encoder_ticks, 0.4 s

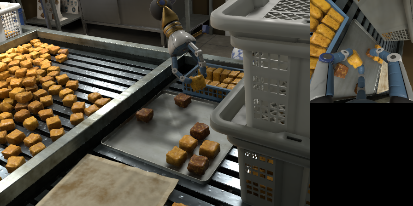R joints 65 38 52 102 25 51 -43, 549 -36 121, 31 68 -66, 92 -5 38, 49, tips 0 -32 147, 27 16 146, -29 16 146. Torso joints 388. Base. Camera 1372 419 590, -68 -52 -51, -56 82 -10
2785,2483,2639,3212,2332,2624,1562,49,0,-32,147,27,16,146,-29,16,146,388,0,0,2048

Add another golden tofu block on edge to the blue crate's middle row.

2902,2524,2676,3262,2290,2810,1392,47,0,-32,147,27,16,146,-27,16,147,388,0,0,2048
